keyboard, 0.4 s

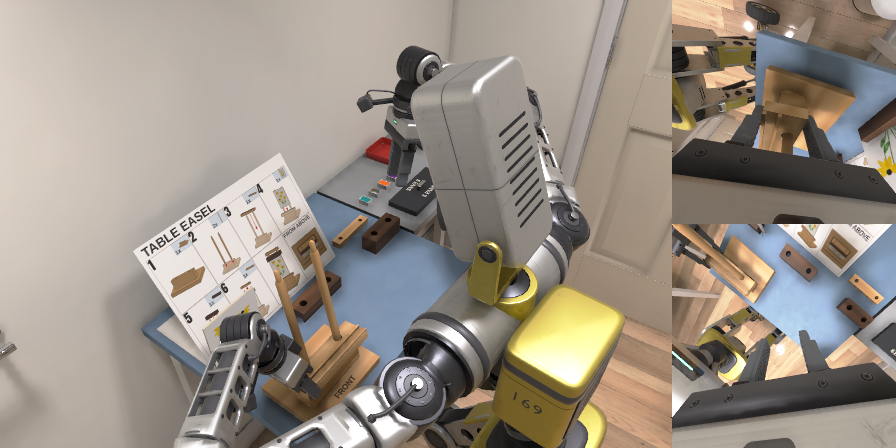R 88 581 846, -18 97 -18, -24 14 96, 42. L -108 832 552, 33 93 17, -77 16 61, 55. Base. Camera 1722, -3 64 77, 100 5 0

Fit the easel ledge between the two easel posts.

L> f1 z21
